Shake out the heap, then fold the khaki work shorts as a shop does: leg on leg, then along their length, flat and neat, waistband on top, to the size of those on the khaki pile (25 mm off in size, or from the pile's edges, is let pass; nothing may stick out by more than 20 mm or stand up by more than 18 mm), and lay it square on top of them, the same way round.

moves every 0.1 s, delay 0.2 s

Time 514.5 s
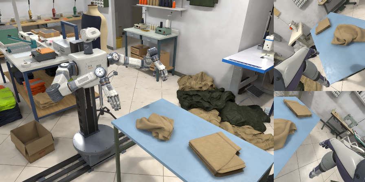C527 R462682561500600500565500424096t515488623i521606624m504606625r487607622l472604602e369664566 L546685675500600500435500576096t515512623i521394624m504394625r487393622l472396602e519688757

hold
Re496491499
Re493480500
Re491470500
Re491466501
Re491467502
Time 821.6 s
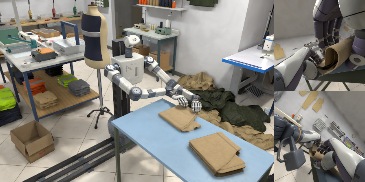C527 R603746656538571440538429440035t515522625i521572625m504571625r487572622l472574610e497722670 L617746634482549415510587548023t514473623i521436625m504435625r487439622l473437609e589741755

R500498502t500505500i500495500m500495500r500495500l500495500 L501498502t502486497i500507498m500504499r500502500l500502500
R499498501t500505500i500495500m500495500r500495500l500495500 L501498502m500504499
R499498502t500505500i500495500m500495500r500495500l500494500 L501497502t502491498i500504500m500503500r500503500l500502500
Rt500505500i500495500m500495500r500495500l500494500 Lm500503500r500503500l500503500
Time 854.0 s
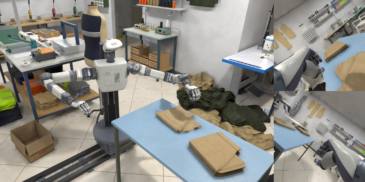C527 R410722593556574464562433460020t515529624i521564625m504565625r487565622l473567609e308689674 L608708619520582446472557577020t515471624i521436625m504436625r487435622l473433609e577714739

L500500499t500498500i500501500m500501500r500502500l500501500
L500501494t500494500i500505500m500505500r500505500l500505500
L500501487499499500500r500505500
L500503478t500495500i500505500m500505500r500506500l500505500
L499504472499498499500t500495500i500505500m500505500r500506500l500505500
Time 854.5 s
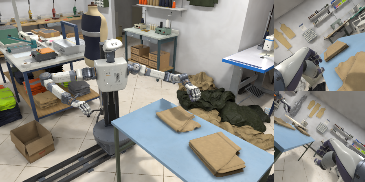C527 R410722593556574464562433460020t515529624i521564625m504565625r487565622l473567609e308689674 L609708619520582446472557577017t515469624i521437625m504437625r487437622l473434609e577714738

L499507464498497499500t500495500i500505500m500505500r500506500l500505500
L499509458498496499500t500495500i500505500m500506500r500506500l500505500
L498511454497497499500t500495500i500505500m500506500r500505500l500505500
L498512454498497499500t500496498i500503499m500502499l500505500
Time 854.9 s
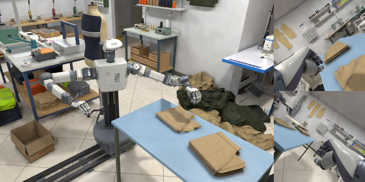C527 R410722593556574464562433460020t515529624i521564625m504565625r487565622l473567609e308689674 L608709611521581446471558576005t515463625i521443625m504443626r487443622l473440609e575719727

L497513454497497498500t502485494i500509497m501504498l500503500
L498514455497497498500t503473487i499515493m501507496
L497517455497498498500t502481493i499511496m501505498
L498519457497498499500t501492498i499506498m500502500
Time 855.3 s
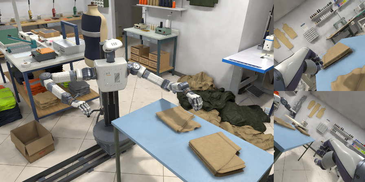C527 R410722593556574464562433460020t515529624i521564625m504565625r487565622l473567609e308689674 L608713594524580444468560573000t515458624i521447625m504448625r487449622l473446609e569722709

L497521458497498499500t500501500i499502499m499500500
L498522459497498499500
L498521464
L498519471498499499500m501501500
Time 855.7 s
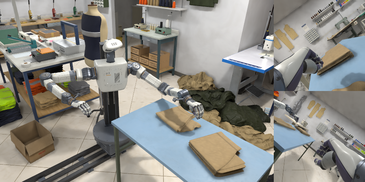C527 R410722593556574464562433460020t515529624i521564625m504565625r487565622l473567609e308689674 L607719576527577442467564570000t515455623i522447626m504449625r487449622l473447609e561723694

L498515478498499499500
L499511484498499499500
L500506491
hold
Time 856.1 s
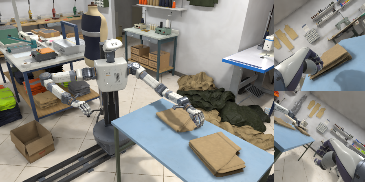C527 R410722593556574464562433460020t515529624i521564625m504565625r487565622l473567609e308689674 L606728562529575440467566567000t514457623i522447625m504449625r487449622l473447609e554719683

hold
hold
L501500501
L502500502 B500500499
L504500504500499500500 B500500497
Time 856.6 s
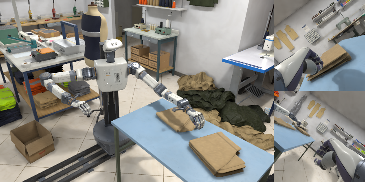C527 R410722593556574464562433460020t515529624i521564625m504565625r487565622l473567609e308689674 L606729560529574440467567566000t514457623i522447625m504449625r487449622l473447609e552718680

L505501505 B500500496
L507500507500499500500 B500500495
L509500508500499500500 B500500493
L511499510500498500500 B500500492
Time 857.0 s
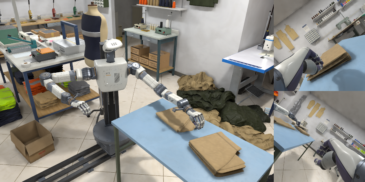C527 R409722594556574463562433459020t515529624i521564625m504565625r487565622l473567609e308689675 L606729560529574440467567567000t514457623i522447625m504449625r487449622l473447609e552719680

L512500512500498500500 B500500491
L515500514500497500500 B500500489
L516501516500497500500 B500500488
L517500517500497500500 B500500487
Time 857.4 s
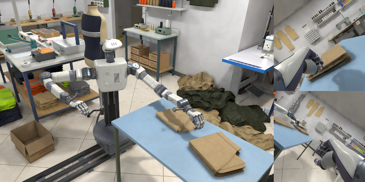C527 R406722594555574462561433458020t515529624i521564625m504565625r487565622l473567609e306689678 L606729560529574440467567567000t514457623i522447625m504449625r487449622l473447609e553720680

L519499519500497500500 B500500486
L521500520500497500500 B500500485
L522500522500496500500 B500500483
L524501523500496500500 B500500482
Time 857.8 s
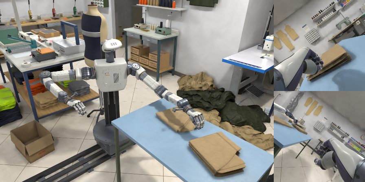C527 R400722596554574460559433455020t515529624i521564625m504565625r487565622l473567609e304689683 L606729560529574440467567566000t514457623i522447625m504449625r487449622l473447609e554722681

L525500524500496500500 B500500481
L526500525500496500500 B500500481
L527499527500495500500 B500500480
L528500528500495500500 B500500479
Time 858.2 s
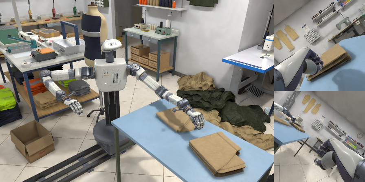C527 R392722598551574457557433452020t515529624i521564625m504565625r487565622l473567609e302689690 L606729560529574440467567567000t514457623i522447625m504449625r487449622l473447609e555724681

L529500529500495500500 B500500478
L530500530500495500500t501497499i499503499 B500500477
L531500531500495500500e517500525 B500500477
L532500532500495500500 B500500476
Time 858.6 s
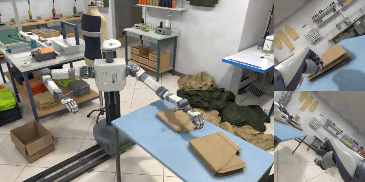C527 R383722601549574454554433449020t515529624i521564625m504565625r487565622l473567609e299690698 L606729560529574440467567566000t514457623i522447625m504449625r487449622l473447609e557726681

L533500533500495500500 B500500476
L533500533500495500500 B500500475
L533500533500494500500 B500500475
L534500533500494500500 B500500474
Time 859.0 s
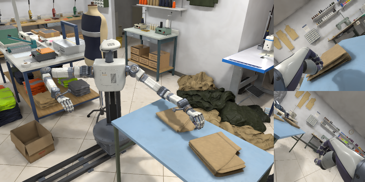C527 R374722605545574451550433445020t515529624i521564625m504565625r487565622l473567609e297690708 L606729560529574440467567567000t515457623i521447625m504449625r487449622l473447609e559726682

L534500534500494500500 B500500474
L535500534500494500500 B500500474
L534501534501494500500t500498499 B500500475
L534501534501494500500 B500500474
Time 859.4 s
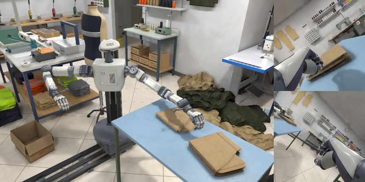C527 R365722609542574448546433442020t515529624i521564625m504565625r487565622l473567609e295690718 L606729560529574440467567566000t515457623i521447625m504449625r487449622l473447609e561726683

L534500534500494500500 B500500474
L534499534500495500500 B500500474
L534500534500495500500i500502500 B500500475
L533500533500495500500 B500500475
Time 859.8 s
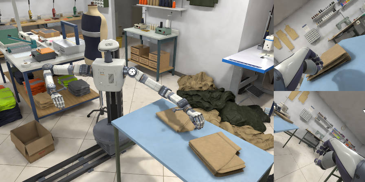C527 R356722615538574445542433439020t515529624i521564625m504565625r487565622l473567609e294690729 L606729560530574440467567567000t514457623i521447625m504450625r487449622l473447609e562724683

L533501533500494500500 B500500475
L532500532500494500500i500503499e512491525 B500500476
L532500531500494500500 B500500476
L530499530500495500500 B500500477
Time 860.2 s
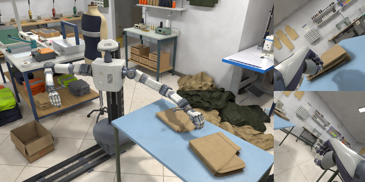C527 R347722621534574442537433436020t515529624i521564625m504565625r487565622l473567609e293690740 L606729560529574440467567567000t514457623i521447626m504450625r487449622l473447609e563722684

L530500529500495500500 B500500478
L529500528500495500500 B500500479
L528501528500495500500 B500500479
L527500527501496499500 B500500479
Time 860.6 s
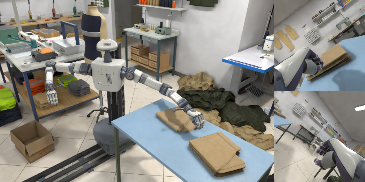C527 R338722629529574440532433433020t515529624i521564625m504565625r487565622l473567609e294689749 L606729560529574440467567566000t514457623i521448626m504450625r487449622l473447609e563719685

L526501526501496499500 B500500480
L525500524500496500500 B500500482
L523501523500496500500 B500500483
L522500521500496500500 B500500484
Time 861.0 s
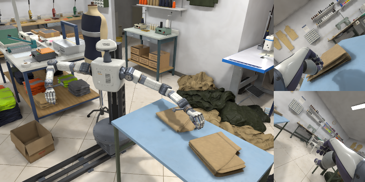C527 R332722635526574438528433431020t515529624i521564625m504565625r487565622l473567609e295689758 L606729560530574440468567567000t514457623i521448626m504450625r487449622l473447609e562719684

L520500520500496500500e503501513 B500500485
L519500518500497500500 B500500486
L518500517500497500500 B500500487
L516500515500497500500 B500500488
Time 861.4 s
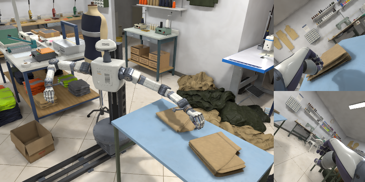C527 R327722639523574437525433430020t515529624i521564625m504565625r487565622l473567609e296689765 L606729560530574440467567567000t514457623i521448626m504450625r487449622l473447609e560721683

L514500514500497500500 B500500489
L512500512 B500500491
L511500511500498500500 B500500492
L509500508 B500500494
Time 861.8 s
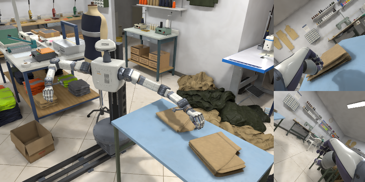C527 R324722643521574436523433429020t515529624i521564625m504565625r487565622l473567609e297689770 L606729560530574440467567566000t514457623i521448626m504450625r487449622l473447609e559721683

L507500507 B500500495
L505500505500499500500 B500500496
L504500503
L502500501
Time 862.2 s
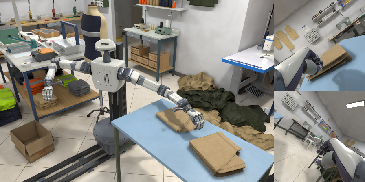C527 R323722645519574436521433429020t515529624i521564625m504565625r487565622l473567609e297689772 L606729560529574440467567567000t514457623i521448626m504450625r487449622l473447609e559721683

Lt501497500
hold
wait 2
L499503499
L498505497500501500500
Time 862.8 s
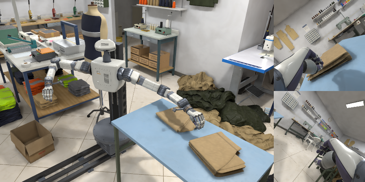C527 R322722645519574436521433429020t515529624i521564625m504565625r487565622l473567609e298689773 L607729560530574440467567566000t515457624i522448626m504450625r487449622l473447609e558721683

L496509496t500497499
L495511494500502500500
L494516492500503500500
L495518489500504500500
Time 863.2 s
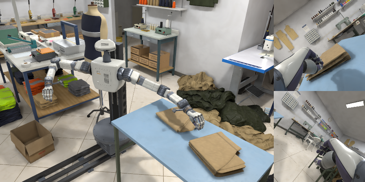C527 R322722645519574436521433429020t515529624i521564625m504565625r487565622l473567609e298689773 L606731559529574440467567567000t515457624i522447626m504449625r487449622l473447609e558721682

L496519487500503500500
L497518486500503500500
L499515486
L502512488
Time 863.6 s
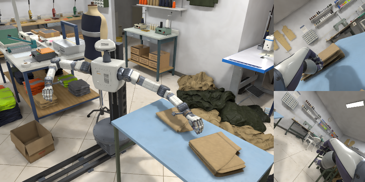C527 R322722645519574436521433429020t515529624i521564625m504565625r487565622l473567609e298689773 L604737556527574439470567568000t515457624i522447626m504449625r487449622l473447609e558721680

L503508490
L503505493
L502502496
hold
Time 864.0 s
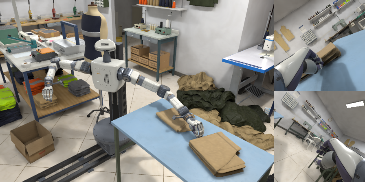C527 R322722645519574436521433429020t515529624i521564625m504565625r487565622l473567609e298689773 L604742551526574438471567568000t515457624i522447626m504449625r487449622l473447609e557718674

Lt501497499i500501500
hold
hold
L501501498t500497498
L502501497
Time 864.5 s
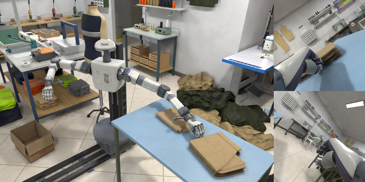C527 R322722645519574436521433429020t515529624i521564625m504565625r487565622l473567609e298689773 L605743550526574438471567568000t514458624i522449626m504450625r487449622l473447609e557717673

L502501495
L502501495t500497499
L502501495i500499500
L502501496
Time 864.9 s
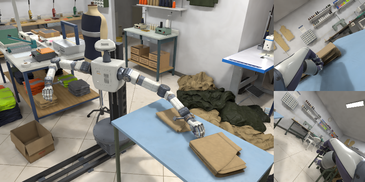C527 R322722646519574436521433429020t515529624i521564625m504565625r487565622l473567609e298689773 L605743549526574438471567568000t514458623i521450625m504450625r487449622l473447609e557716672

L502501497
hold
Lt500497499
hold
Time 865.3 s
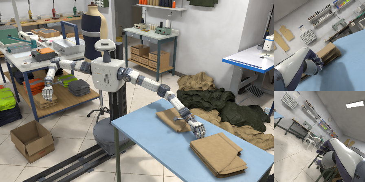C527 R322722646519574436521433429020t515529624i521564625m504565625r487565622l473567609e298689773 L606743548526574438471567568000t514458623i521449625m504450625r487449622l473447609e557715670

hold
L501501498
L501501497
L502501496
L502501496
hold
L501501498
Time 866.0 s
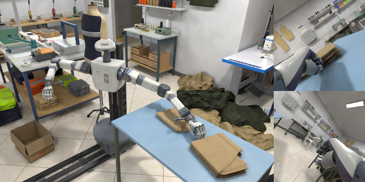C527 R322722646519574436521433429020t515529624i521564625m504565625r487565622l473567609e298689773 L606743547526574438471567568000t514458623i521449625m504450625r487449622l473447609e557713669

Lt500498499
hold
hold
L499499502t500503501i501494502m499495502r500495501l498496501
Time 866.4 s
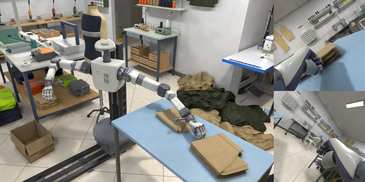C527 R322722646519574436521433429020t515529624i521564625m504565625r487565622l473567609e298689773 L606743546526574438471567568000t514458623i521449625m504450625r487449622l473447609e557712668

L498496504t499524504i501476505m499475505r499476504l496480503
L497492508t499544502i503458502m499454503r498453502l497459498
L497489510t501548498i502454498m500454499r500452498l500458493
L496487514t501535495i500468495r501468496l502475493
L495489518t502528493i498479494m501483496r502486496l503489495
